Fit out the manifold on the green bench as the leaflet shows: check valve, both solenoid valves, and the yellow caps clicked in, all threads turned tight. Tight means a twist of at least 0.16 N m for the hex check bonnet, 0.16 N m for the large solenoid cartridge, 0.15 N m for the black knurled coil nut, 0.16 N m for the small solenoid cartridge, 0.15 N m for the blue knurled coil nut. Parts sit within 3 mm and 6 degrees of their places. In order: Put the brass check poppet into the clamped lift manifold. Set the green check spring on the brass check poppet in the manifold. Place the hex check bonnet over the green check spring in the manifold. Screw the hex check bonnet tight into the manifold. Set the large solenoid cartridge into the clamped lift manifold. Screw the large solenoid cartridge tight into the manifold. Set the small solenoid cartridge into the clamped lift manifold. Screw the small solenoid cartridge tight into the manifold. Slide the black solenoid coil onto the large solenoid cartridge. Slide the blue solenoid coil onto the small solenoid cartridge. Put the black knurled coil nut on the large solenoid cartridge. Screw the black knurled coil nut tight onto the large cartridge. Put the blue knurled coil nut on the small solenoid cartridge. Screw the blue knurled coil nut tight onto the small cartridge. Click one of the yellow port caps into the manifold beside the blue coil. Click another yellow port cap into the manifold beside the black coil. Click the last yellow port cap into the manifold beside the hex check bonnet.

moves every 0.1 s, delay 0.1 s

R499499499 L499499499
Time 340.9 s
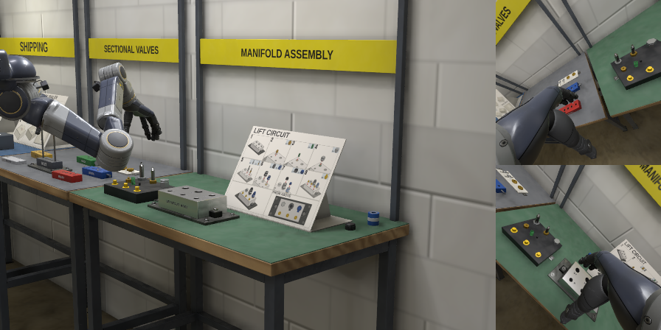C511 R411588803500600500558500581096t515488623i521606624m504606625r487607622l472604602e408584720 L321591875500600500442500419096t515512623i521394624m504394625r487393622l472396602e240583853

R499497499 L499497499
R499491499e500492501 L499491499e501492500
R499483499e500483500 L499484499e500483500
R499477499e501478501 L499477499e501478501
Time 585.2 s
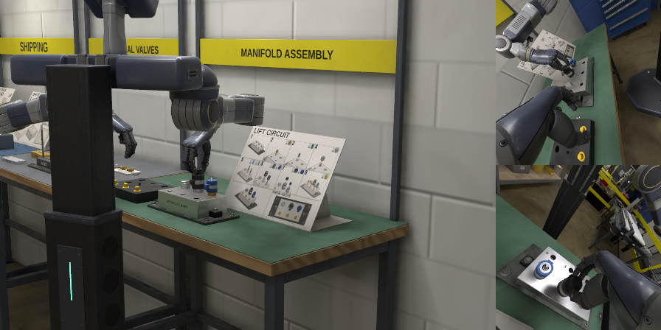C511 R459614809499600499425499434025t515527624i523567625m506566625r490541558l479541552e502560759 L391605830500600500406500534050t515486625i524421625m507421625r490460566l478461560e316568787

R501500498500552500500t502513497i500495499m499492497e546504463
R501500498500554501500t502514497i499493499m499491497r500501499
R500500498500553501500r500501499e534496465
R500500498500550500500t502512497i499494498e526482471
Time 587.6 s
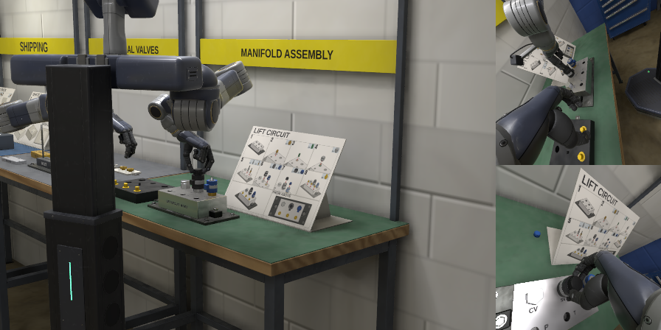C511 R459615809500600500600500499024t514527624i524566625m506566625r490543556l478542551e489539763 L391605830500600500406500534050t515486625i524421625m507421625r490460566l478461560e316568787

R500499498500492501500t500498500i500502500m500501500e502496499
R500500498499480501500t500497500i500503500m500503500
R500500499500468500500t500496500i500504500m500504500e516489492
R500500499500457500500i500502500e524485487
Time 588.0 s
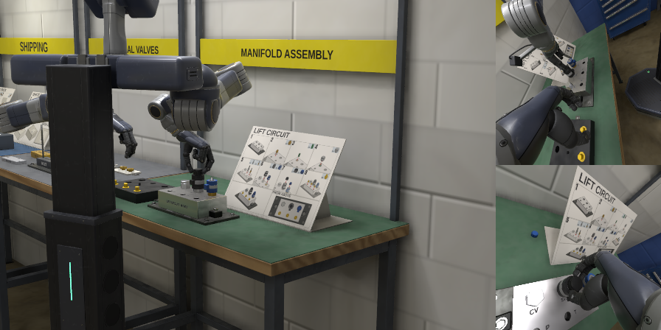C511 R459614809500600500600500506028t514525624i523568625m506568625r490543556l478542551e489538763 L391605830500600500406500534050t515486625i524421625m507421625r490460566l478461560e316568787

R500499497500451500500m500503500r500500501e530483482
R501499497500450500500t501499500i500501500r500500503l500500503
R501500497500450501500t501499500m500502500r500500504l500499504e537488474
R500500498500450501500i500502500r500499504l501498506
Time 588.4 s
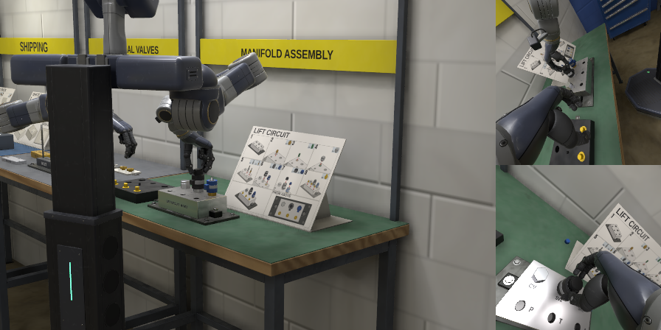C511 R459614809500600500573500569034t514522624i523571625m506572625r490543557l478542552e502532755 L391605830500600500406500534050t515486625i524421625m507421625r490460566l478461560e316569787

R500500498500450500500r500496505e535495470
R501499498500451500500r500497504l500499502
R501499498500457501500r500498503l500500502e522494475
R501499498500465501500r500500502e512492483
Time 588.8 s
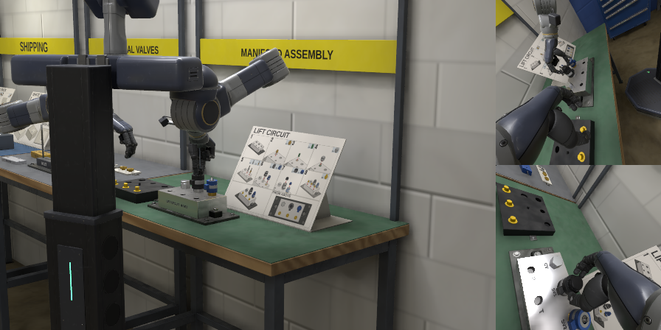C511 R459615809501600499505501600036t515521624i523572625m506573626r490540563l479540557e517529743 L391605830500600500406500534050t515486625i524421625m507421625r490460566l478461560e316569787

R501499499500471501500
R501499500500473501500r500501501
R501500500500473501500r500501501l500499501e519531492
R501500500501472501500e523551491
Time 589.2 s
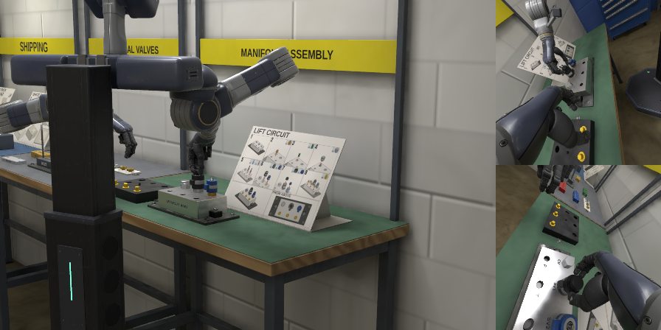C511 R459614809500600499459501591036t515521624i523572625m506573626r490540565l479540559e522529737 L391605830500600500406500534050t515486625i524421625m507421625r490460566l478461560e316569787

R501499498501472500500e518563494
R501499498500470500500e509565498 Le501500501
R501499499500463500500e496562506
R501500499500457500500
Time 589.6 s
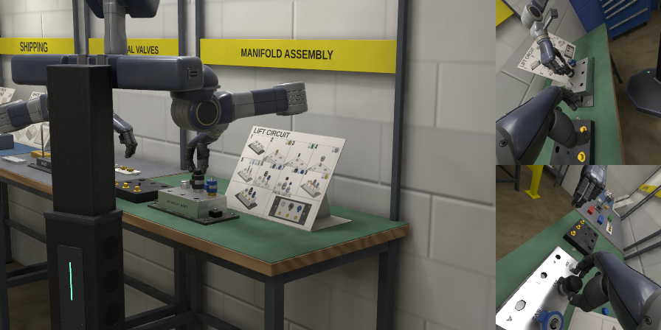C511 R459614809500600500425500566036t515521624i523572625m506573626r490540566l478539560e529553734 L391605830500600500406500534050t515486625i524421625m507421625r490460566l478461560e316568787

R500501499500453499500
R500500499501451499500t500503500i500498500m500496499
R500499499501456500500t500504500i500496500m500495499
R500499499500465500500t500504500m500495500e472494528
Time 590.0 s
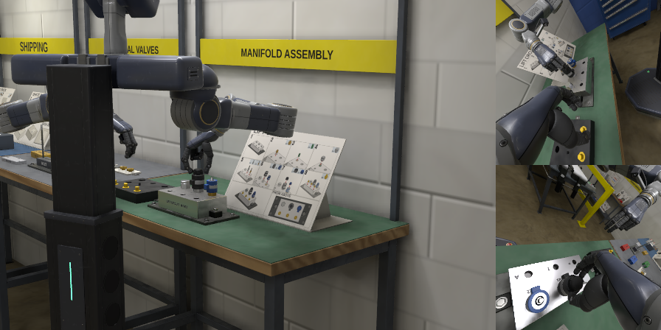C511 R459615809500600500400500503036t515522624i523572625m506572625r490541566l478539560e521566744 L391605830500600500406500534050t515486625i524421625m507421625r490460566l478461560e316569787

R500499498500479500500t500504500i500496500m500496500
Rt500503500i500496500
R501499498500499499500t500504499i500499500m500499499
Rt501510498i500498500m500497499r500500497l501501498
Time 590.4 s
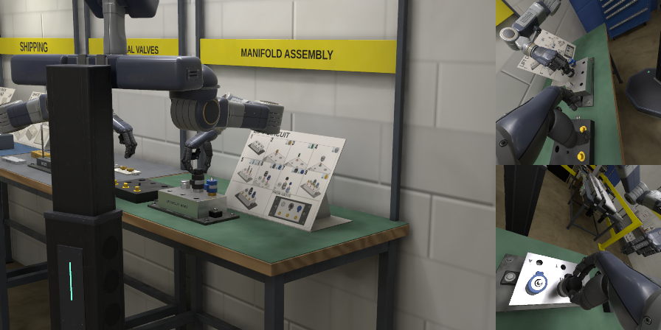C511 R459614809499600500405499470027t515525624i523567625m506567625r490541566l478539560e513565751 L391605830500600500406500534050t515486625i524421625m507421625r490460566l478461560e316569787

R501500499500501500500t501514497i499496499m500494498
R500500498500511500500t501512497r500500497l501501497
R500499498500523500500i499494498m500492498r500500497
R500500498501535500500t501510498i500495499m500494499r500500497l500500498e525502476
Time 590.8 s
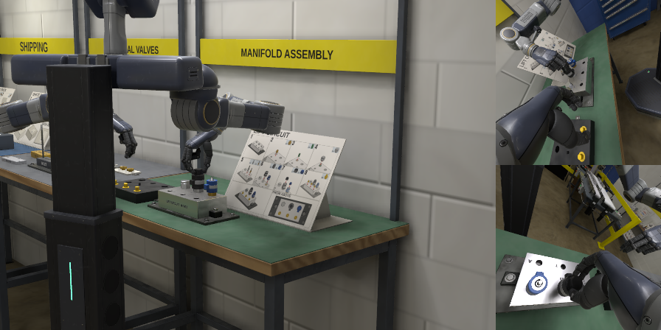C511 R459615809500600499403499476024t515528624i523567625m506567625r490541563l479540557e515565749 L391605830500600500406500534050t515486625i524421625m507421625r490460566l478461560e316569787

R500500498501544499500t501509498i500496499r500500497l500500498
R501499498500547500500t500508499m500496499r500500497l500500498e525492472
R501500498500546501500t500505499i500498500m500497499l500501498
R500500498500542500500t501504499i500499500r500501498l500501498
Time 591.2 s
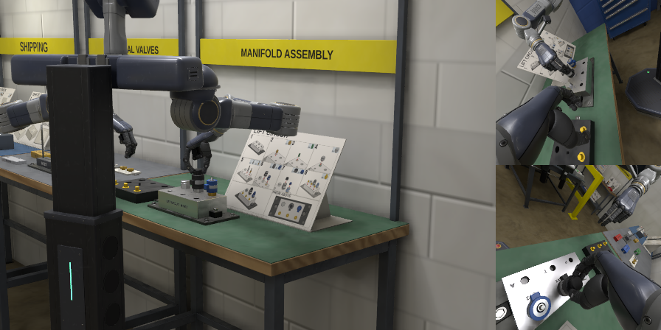C511 R459614809500600500407500536024t515527624i524566625m506567625r490540560l479540555e526564738 L391605829500600500406500534050t515486625i524421625m507421625r490460566l478461560e316569787

R500500498500538500500t501503499m500498499e507471493
R500500498500536500500t501502500i499500500r500501501l500500501e503476498
R501500498500535500500t501502500r500500502
R500500498500535499500t502503499i500499499m500496499r500500503l501499502
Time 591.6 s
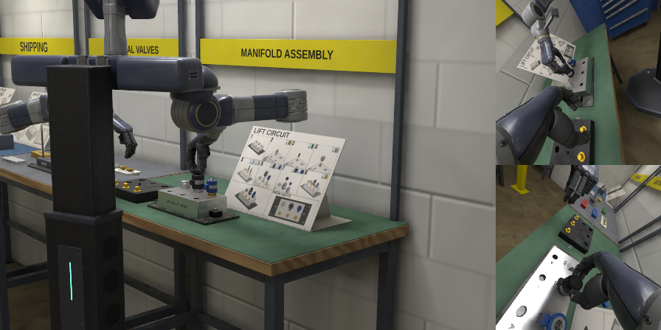C511 R459614809500600499443500582025t514527624i524567625m506568625r490541558l478541553e530554733 L391605830500600500406500534050t515486625i524421625m507421625r490460566l478461560e316569787

R500500498500537499500t502503499m500497499
R501500499500541499500i500499500
R501500499500544499500t501505499i499497500m499493498
R502500500500547499500t502510498i499495499m499491497r499501498l500501499e470501533
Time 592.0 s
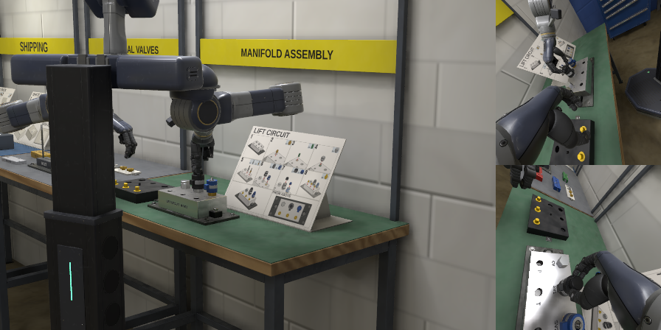C511 R458614809499600499495501600026t515527624i524567625m507569625r490541561l479540555e526550739 L391605830500600500406500534050t515486625i524421625m507421625r490460566l478461560e316569787

R501499500501549499500t503511497i499493498m499491497r499500497l500500498
R500499500500550499500t504510498i499495499m500494498l500500498e461504534
R500499500500549499500t506512497i499495499m500494498r500501497l500501498
R501498499500542499500t508522494i498491498m500489496r500501499
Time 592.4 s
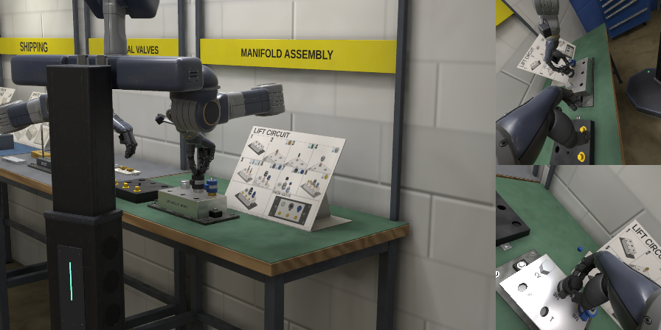C511 R459615809499600500561501579024t511527624i524565625m506567625r490541559l479540553e512552752 L391605830500600500406500534050t515486625i524421625m507421625r490460566l478461560e316569787

R501499498499534499500t507529489i498488496m499484493r500501499e472502517
R502499497499530499500t507529489m499482493r500501499l500500499e474489514 Le501499501
R502499496500528499500t509529489i498489496e474482512
R502499496500527500500e478485509
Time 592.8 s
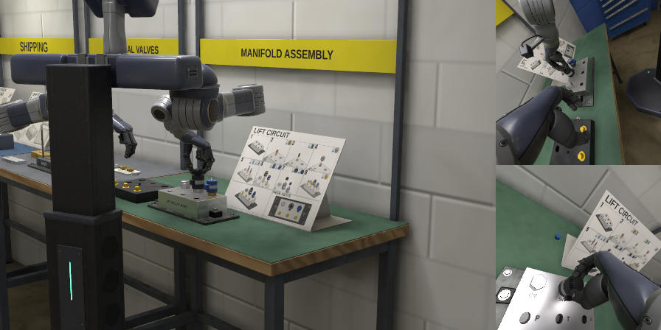C511 R458615810499600500593501536021t511529623i524563624m507568625r490542557l478542552e500552760 L391605830500600500406500534050t515486625i524421625m507421625r490460566l478461560e316568787

R502499496499526500500t511527491i498490497e478487508
R502499495499523500500t512525492i498492498m498484494r500500499e480490507
R501499495499519500500t511520494i498494498m498487495e484490504
Rt505508498i499498499m499495498e490492502
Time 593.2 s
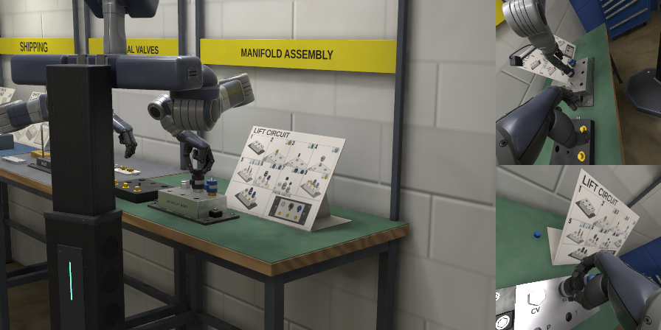C511 R459615810500600500600500500021t508529623i524562624m508569626r490543556l478541551e491546763 L391605830500600500406500534050t515486625i524421625m507421625r490460566l478461560e316568787

R501498495500501500500t501499500i499501500m501500500r500500501e496492500
R501498495500489500500t502498500i499502500m501501500e502487497
R501499495499478500500t502496500i499504500m501502500e508486495
R501499495499470500500t502496500i500505500m500504500e515487492
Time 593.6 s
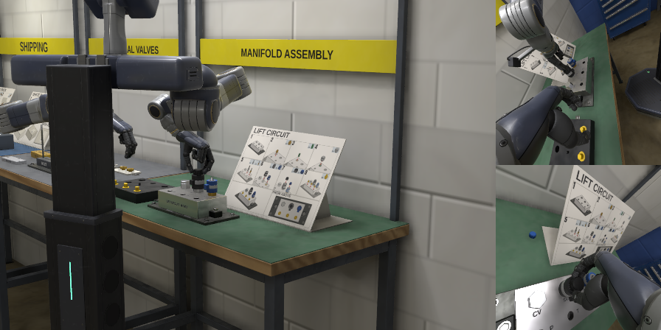C511 R459615810500600501600500499025t507527623i525563625m508570626r490543557l478541551e489541763 L391605830500600500406500534050t515486625i524421625m507421625r490460566l478461560e316569787

R501499496500466500500t503493500i499507500m499505499r500499502l501498502
R500500498500465500500t504495501i499507500m499502499r500500504l501498505
R500499499500467500500t504498501m499499500r500498506
R500499499500479500500t503500501i500502501r500499504
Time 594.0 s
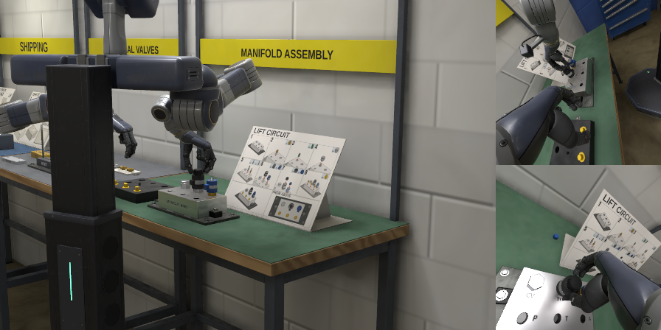C511 R459614809500600500589500546037t511521624i524571625m507575625r490542559l479540553e497536759 L391605829500600500406500534050t515486625i524421625m507421625r490460566l478461560e316569787

Rr500500502l500500502
Rr500500502l500500502
Rt501504500i500496500m500496500r500499503l500500503
Rt501506500i500494500m500494500r500499503
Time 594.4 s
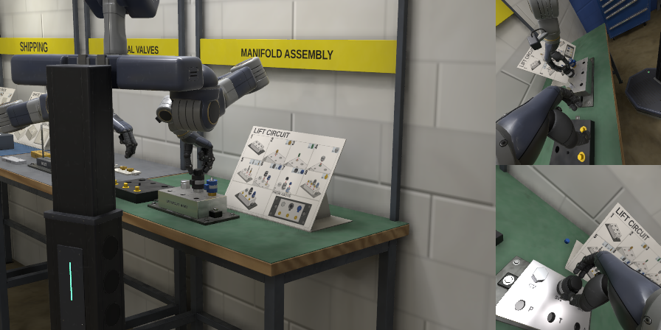C511 R459614809500600500579500561037t514521625i524573626m507573626r490541563l478539557e501535757 L391605830500600500406500534050t515486625i524421625m507421625r490460566l478461560e316569787

Ri500494500m500494500
Rt500505500i500494500m500494500
Rt500501499i500498499m500498499
Rt501511497i499495498m499494497r500500499l501500499
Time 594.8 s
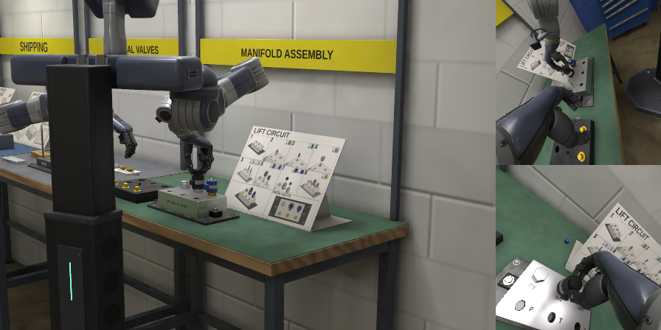C511 R459614809500600500579500561026t515525625i524566626m507567626r490540566l478539559e501535757 L391605830500600500406500534050t515486625i524421625m507421625r490460566l478461560e316569787

Rt502523493i498490497m499489495r500500497l501500497
Rt503531489i498486496m499485494
Rr500500497
Rt502523493i499489497m500488496r500500497l501500498
Rt501523492m500488495l501500498
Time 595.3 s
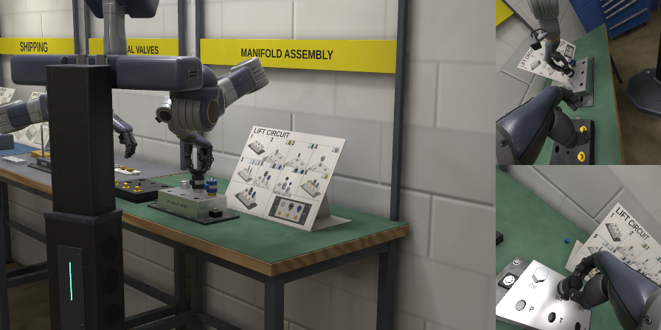C511 R459614809500600500579500561022t516528624i524565625m506566625r490540563l479539557e501535757 L391605830500600500406500534050t515486625i524421625m507421625r490460566l478461560e316569787

Rt501525491i498488496m500487494r500500497l500500498
Rr500500497l500500498
Rt501523492i498489497m499488495l500500498
R501499499500507500500r500501497l500501498
R501499499500515500500
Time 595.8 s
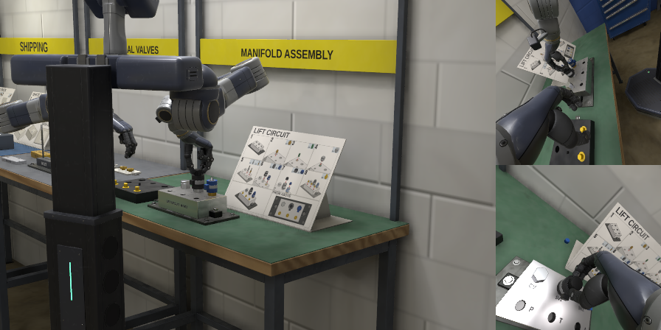C511 R459614809500600500579500561023t516528624i524565625m507566625r491540559l479539553e501535757 L391605830500600500406500534050t515486625i524421625m507421625r490460566l478461560e316569787

R501499499500522500500t500516495i499493498m500491497l500501499
R501499498500526500500t503517495r499501499l500501499
R501499497500524500500t506519495i499493498m500489496e484508509
R501499497500519500500t508521494m499488495r499501499l500501499
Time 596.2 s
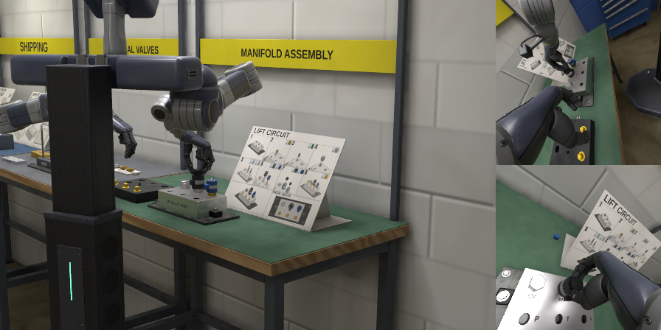C511 R459614810500600500594500535022t510528624i524563625m507567626r490541557l479541552e496539760 L391605830500600500406500534050t515486625i524421625m507421625r490460566l478461560e316569787

R501499496500511500500t510520494i498494498m498487495r500502499
Rt512519494
Rt513518495
hold
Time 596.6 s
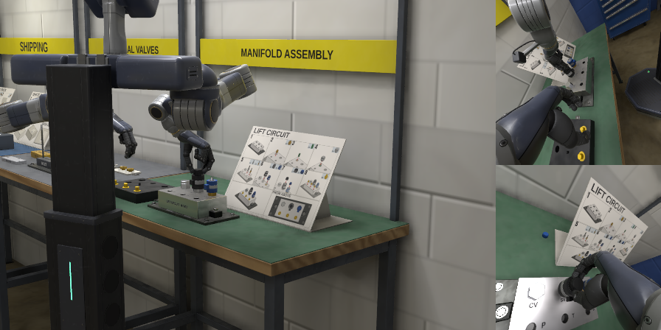C511 R459614810500600500598500518021t508528623i524562625m507568626r490543556l478542551e493540762 L391605830500600500406500534050t515486625i524421625m507421625r490460566l478461560e316568787

Rt514518495
hold
R501499496499502500500t515519495
R501500496499508500500
R501500496500513500500t512520494
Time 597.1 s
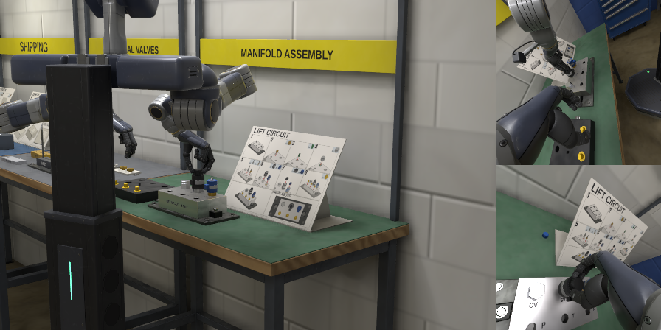C511 R459614810500600500598500518022t511528624i524562625m507568626r490543556l478542551e493540762 L391605830500600500406500534050t515486625i524421625m507421625r490460566l478461560e316568787

R501499495500513500500
R501499495500510500500t514521493m499485494
R501499495500506500500
hold
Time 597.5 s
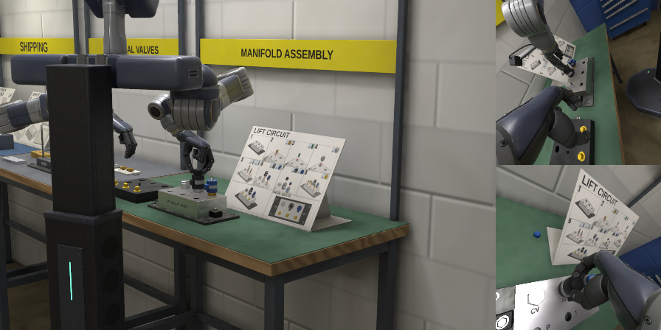C511 R459614810500600500600500502022t511528624i525562624m506568626r490543556l478542551e490542763 L391605830500600500406500534050t515486625i524421625m507421625r490460566l478461560e316568787

hold
Rt509512497i498497499m499491497
Rt501501500i500499500m500499500
Rt500498500i500501500m500501500
R501500496t500497500i500503500m500502500
Rt501497500i499504500m500503500
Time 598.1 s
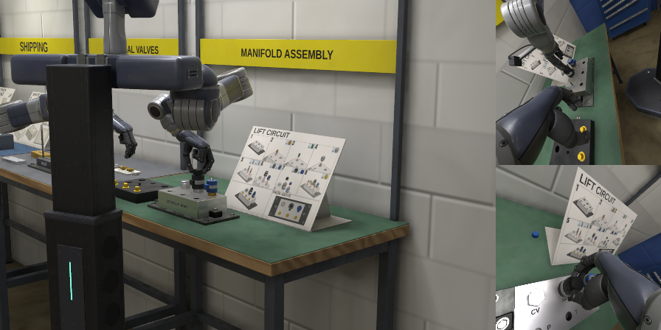C511 R459614810500600500600500501024t510527624i526563625m507570626r490543556l478542551e490542763 L391605830500600500406500534050t515486625i524421625m507421625r490460566l478461560e316568787

Rt502493500i500508500m500507500r500499502l500499501
Rt503491500i499512500m500507499r500498504l500499504
Rt503493500i499510500m500504499r500497505l500499503
Ri498505500r500499506l501499505
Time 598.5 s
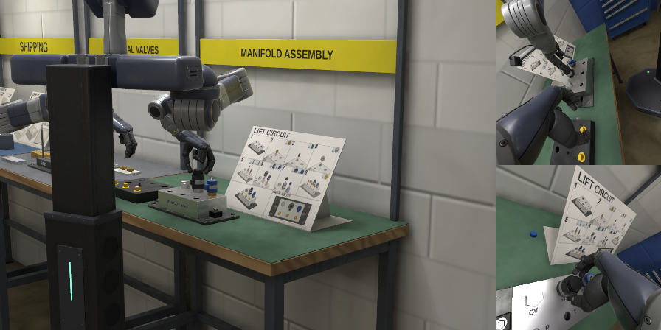C511 R459614809500600500600500500039t512520624i525572625m507576626r490542558l478541552e490543763 L391605829500600500406500534050t515486625i524421625m507421625r490460566l478461560e316568787

Rt502499500l500500503
R500497498r500501503l500500503
R501494498r500500502l500500502e498495500
R501491498r500500502e499493499
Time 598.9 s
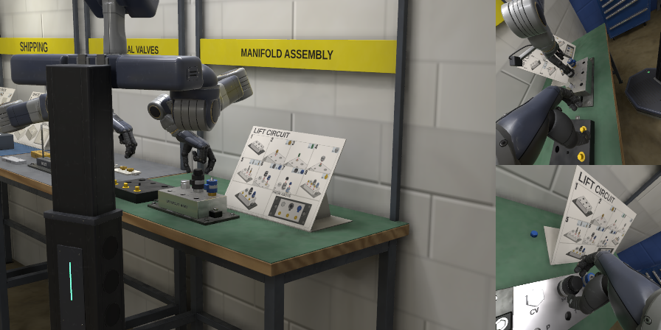C511 R459614809500600500600500500045t514517624i524577625m507577625r490541563l478540557e490543763 L391605830500600500406500534050t515486625i524421625m507421625r490460566l478461560e316568787

R501487498e498490499
R505487494500502500500r500499501l501500501e501484496
R512492485500504500500r500499501e509484493
R519497477500506500500l500499501e519490490
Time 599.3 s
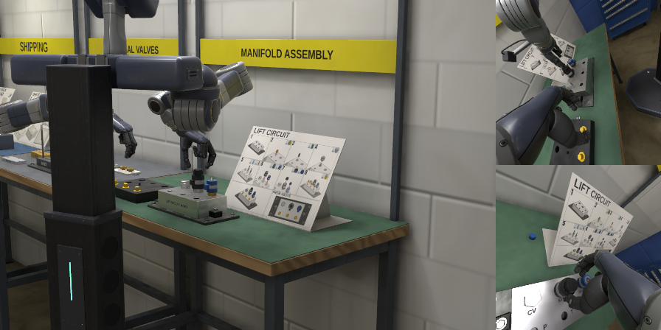C511 R460610809500600500600500499045t515517624i523577625m507577625r490541565l478540558e490537762 L391605830500600500406500534050t515486625i524421625m507421625r490460566l478461560e316569787

R524499472500507501500l500499501e524493488
R523500474500507501500
R516501481499505500500
R508506489
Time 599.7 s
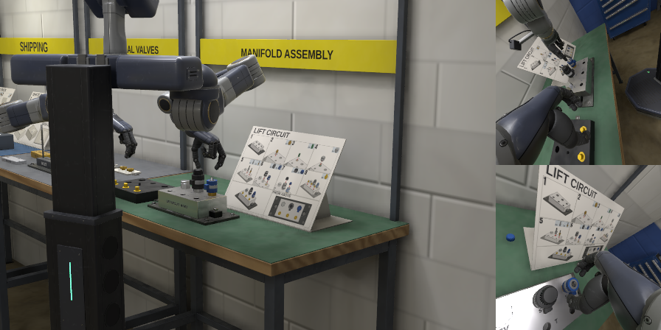C511 R469609798499600501599501489045t515517624i523577625m507577625r490540566l478539560e500533757 L391605830500600500406500534050t515486625i524421625m507421625r490460566l478461560e316568787

R503513495
R501518498
R500521499
R500519499t500507500i500493500m500493500
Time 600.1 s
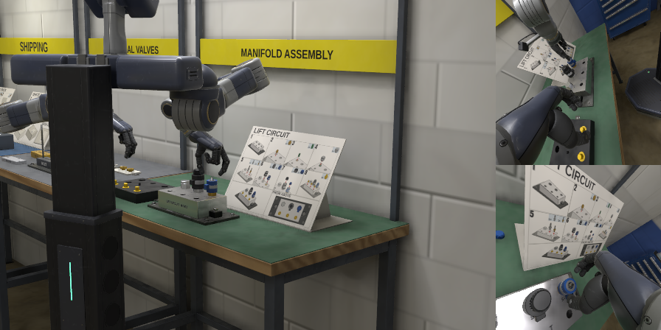C511 R471614796500600500599500487045t515517624i523577625m507577625r490540566l479539560e502536757 L391605830500600500406500534050t515486625i524421625m507421625r490460566l478461560e316569787

R501512498t500501501i500500501m500499500e496504503
R501506498t501506500i500498500m499497499r500500499l500500499e498501501
Rt500503500i500496500m500495500r500501500l501500500
Rt500504500m500495500r500501500
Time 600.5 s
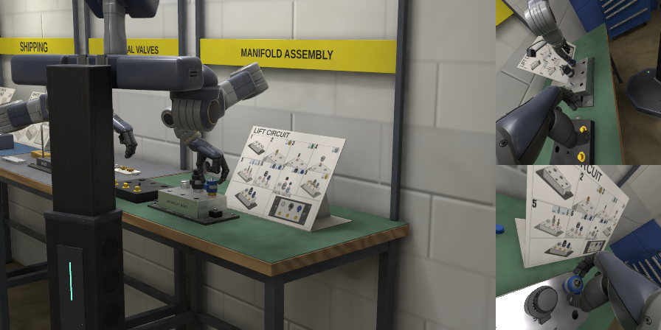C511 R471620796500600499599500488040t515520624i524575626m507574625r490540566l478539560e501539758 L391605830500600500406500534050t515486625i524421625m507421625r490460566l478461560e316569787

Rt500503500r500500501
R501500499501499500500t500503500i500496500m499500500
R500500499501497500500t500504500
R500499499500495500500i500499500m500498500r500500499
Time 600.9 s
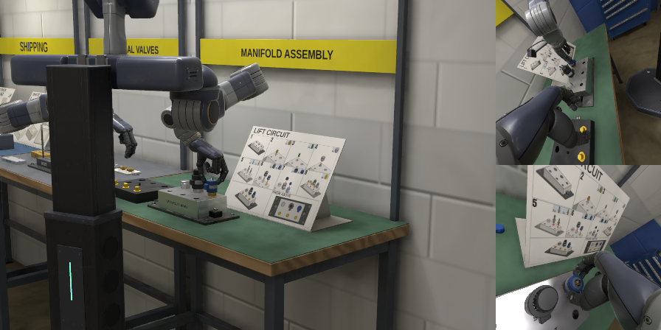C511 R471621796500600500599500488030t515524624i524569625m506570625r490540566l479539560e501540758 L391605830500600500406500534050t515486625i524421625m507421625r490460566l478461560e316569787

R501499498500494500500t501508498i500497499m500495498r500500497l500500498
R501499498500495500500t501510497i499495498m500493498l500500497
R501500498500497500500m500494498r500500497
R500499499t500511498i499494499m500493499r500500497l501500497
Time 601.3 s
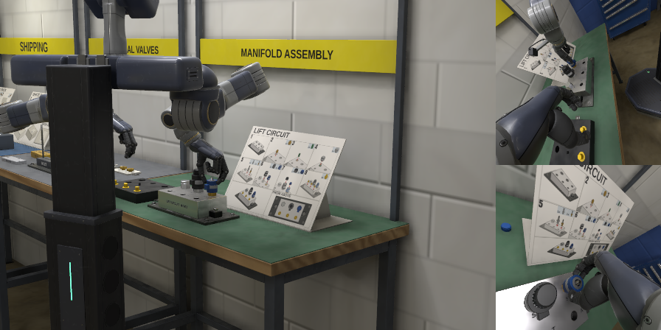C511 R471621796500600500600500496028t515526624i524568625m506569625r490540564l479539558e502539757 L391605830500600500406500534050t515486625i524421625m507421625r490460566l478461560e316569787

Rr500500497
Rm500493498r500500497l501501498
Rt501512497r500500497l500500498
hold
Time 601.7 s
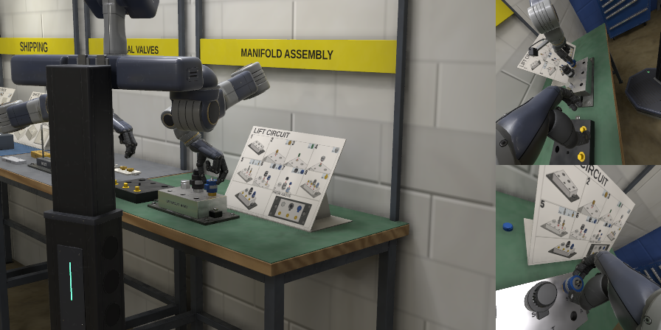C511 R471620796500600500600500497027t515525624i523567625m506568625r491540561l480539555e502539757 L391605830500600500406500534050t515486625i524421625m507421625r490460566l478461560e316569787

Rr500501497l500500498
R500499498
hold
Rr499501499l500501499
hold
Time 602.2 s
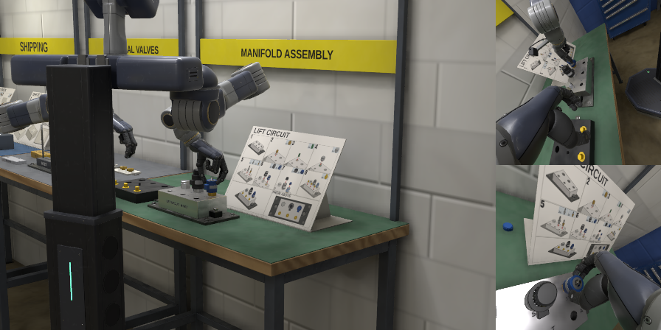C511 R471620796500600500600500497027t515526624i523567625m506568625r490541557l479540552e502539757 L391605830500600500406500534050t515486625i524421625m507421625r490460566l478461560e316569787

Rt500509498i500496499m500495498
Rt500504499i500498499m500498499
Rt500499500i500501500m500501500r501499500l500499501
Rt500498500i500502500m500502500
Rt500497500i500503500m500503500
Rt500496500i500504500m500504500
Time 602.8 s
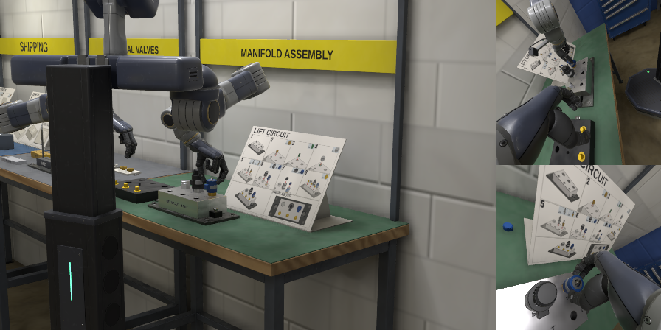C511 R471620796500600500600500497030t515524624i524569625m506570625r491541557l478540552e502539757 L391605830500600500406500534050t515486625i524421625m507421625r490460566l478461560e316569787

Rt500495500i500506500m500505500r499500503l501500502
Rm500504500r499499504l501498503
Rt500497500r499500507l500500505
Rr500500505l500500503
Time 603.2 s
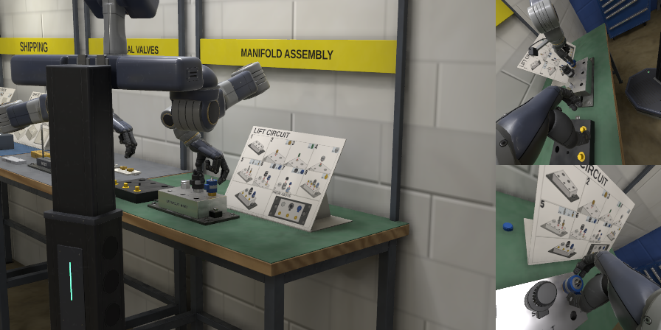C511 R470620796500600500600500497040t515519624i524574625m506575625r490540560l479539554e502539757 L391605830500600500406500534050t515486625i524421625m507421625r490460566l478461560e316569787

Rl500500502
R500496498r500500502l500500502
R500491498 Lt500496500i500503500m500504500
R501480499 L504495499500499500500t500495500i500505500m500505500
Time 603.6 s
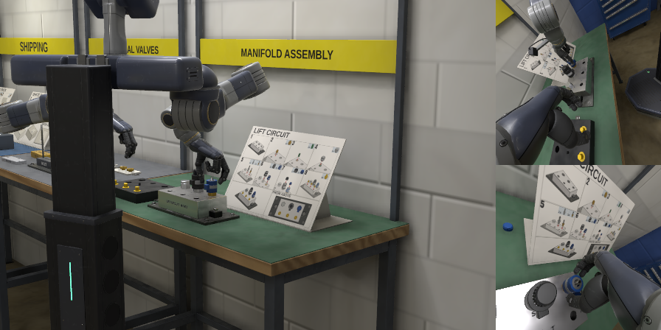C511 R470620796500600500600500497042t515518624i524575625m506576625r490540565l479539558e502538757 L391605830500600500406500534050t515486625i524421625m507421625r490460566l478461560e316569787

R501468499r500500501e501481494 L511490501500497500500t500495500i500505500m500505500
R501462498500496500500e502475491 L527491505501493501500t500495500i500505500m500505500
R501462497500490500500e505476488 L542495509501489501500t500499500i500501500m500501500
R503473496500480500500e512480484 L552498510500487500500t501493499i500504500m500504499r500500499l501500499
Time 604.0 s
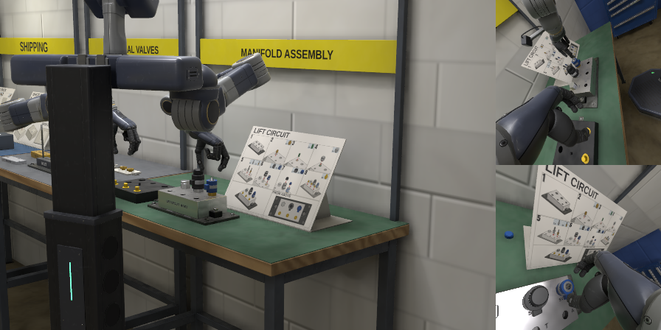C511 R470608796500600500600500499043t515518624i524575625m506576625r490540566l478539559e503531754 L396602831500600500404500529039t515481625i524426625m506427625r490460566l478461560e319567790

R507485493500469500500 L556499512500486500500t500498500i500501500m500502500r500500499l501500500
R516494484500462500500e539497467 L557500512501485500500t501492498i500505499m500505499l500500499e532492526
R526499474500460500500e556514453 L557499512501485499500t500501500i500501500m500499500r500500501l500500501e534490524
R532501468500461501500e563529438 L554499511501486499500i500499500e534490523
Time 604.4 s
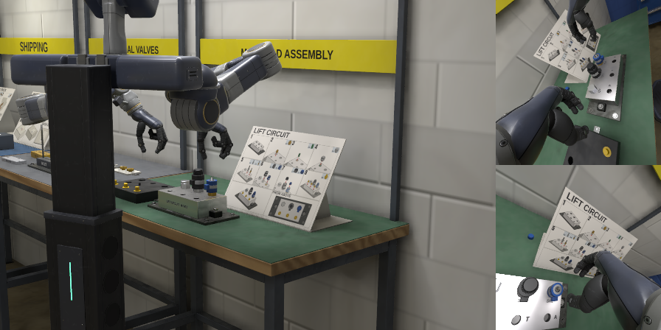C511 R474600793500600500591500541043t515518624i524575625m506576625r490540566l478539559e513525744 L419602837499600500400499509031t515476624i524429625m506430625r490460565l479461559e331563801

R534500466500464501500e559539424 L550499510501487500500
R534500466500465500500e548544411 L547503509501487500500i500499500
R534500466500466500500e531537400 L545510510501487499500
R533500467500467500500e512523397 L544516510501488499500l500500499
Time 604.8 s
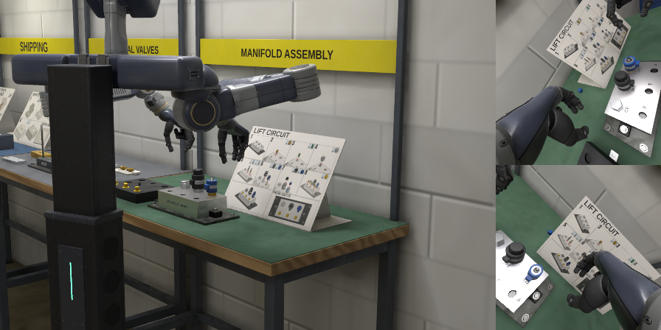C511 R488600779499600500555501583043t515518624i524575625m506576625r490540566l478539559e538540712 L442602842499600500401499489034t515477624i524428625m506428625r490460566l479461560e346559810

R530499469500469500500 L540522510501489500500
R528500472500472500500 L536528509500489500500
R527500474500473500500 L535531509500490499500
R527500474500473500500 L535532509501490500500
